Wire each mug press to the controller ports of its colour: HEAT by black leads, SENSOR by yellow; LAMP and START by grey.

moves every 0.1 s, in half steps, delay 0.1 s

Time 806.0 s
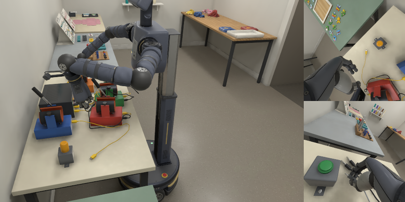C532 R353717719480598501509500600006t514536624i523557625m506557625r490542556l478542551e423624715 L425645486506574567466439571029t515475624i523432626m506431625r490460566l478461559e493604464

R494494507500470489500
R491498510500458485500
R487502510502452484500
R477502503503462488500
R472502497503476492500
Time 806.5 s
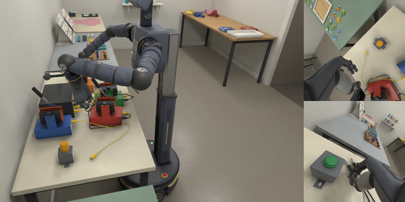C532 R351717721491600498477500597006t514536624i523557625m505557625r490542556l478542551e424622717 L425645486506574567466439571029t515475624i523432626m506431625r490460566l478461559e493604464

R478500494t501520493r500501500
R488500498
R492500497
R490500498
hold
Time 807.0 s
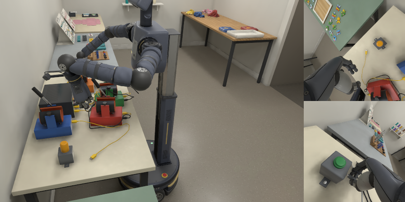C532 R347717720493600498470500595006t514536624i523557625m505557625r490543556l478542551e422623715 L425645486506574567466439571029t515475624i523432626m506431625r490460566l478461559e493604464

R495498498
hold
hold
R496502500e493494494
R495500498e493496494
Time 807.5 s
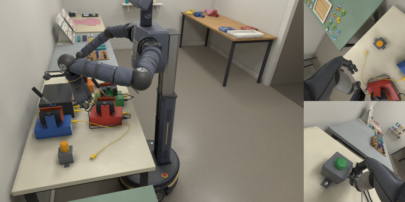C532 R346717720493600498470500595006t513536624i523557625m505557625r490543556l478542551e422623714 L425645486506574567466439571029t515475624i523432626m506431625r490460566l478461559e493604464

R495500498
hold
hold
R504502500
R512502503
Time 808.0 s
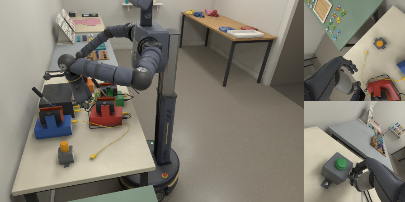C532 R346717720493600498470500595006t513535624i523557625m505557625r490543556l478542551e421623714 L426645486506574567466439571029t515475624i523432626m506431625r490460566l478461559e493603464

R512502503
R508504503
R501504502
R496502500
R492500497
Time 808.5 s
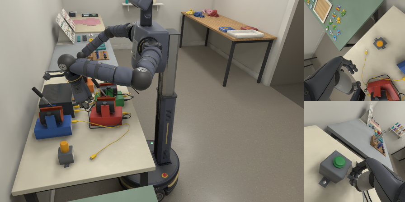C532 R347718721493600498470500595006t514536624i523557625m505557625r490543556l478542551e422623714 L425645486506574567466439571029t515475624i523432626m506431625r490460566l478461559e493603464

R490498498
R493498499
hold
Ri499493498m500489494
hold
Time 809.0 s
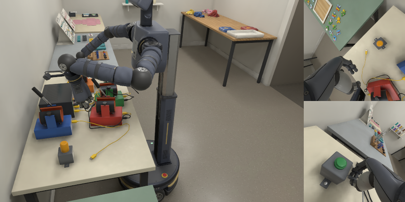C532 R346718721494600498470500595006t513535625i523556625m505557625r490543556l478542551e421623714 L425645486506574567466439571029t515475624i523432626m506431625r490460566l478461559e493603464

hold
R502500499
R508500499 L500500500
R508498499
R507494501 L500500500
R502494499
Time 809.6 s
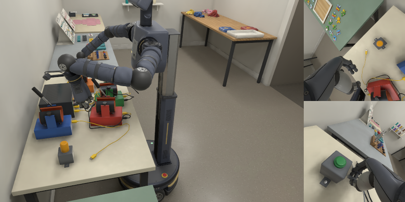C532 R348717720493600498470500595006t513535625i523556625m505557625r490543556l478542551e422622715 L425645486506574567466439571029t515475624i523432626m506431625r490460566l478461559e494603464

R497496499
R492500497
R490500498
R492500497
hold
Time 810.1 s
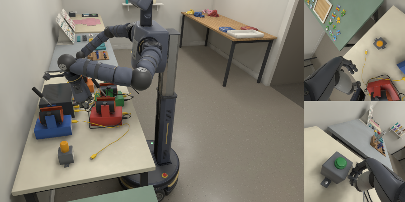C532 R347717720494600498470500595006t513535625i523556625m505557625r490543556l478542551e421623714 L425645486506574567466439571029t515475624i523432626m506431625r490460566l478461559e493603464

hold
R497500499
R497500497
L500500500
hold
R502500499t504521492
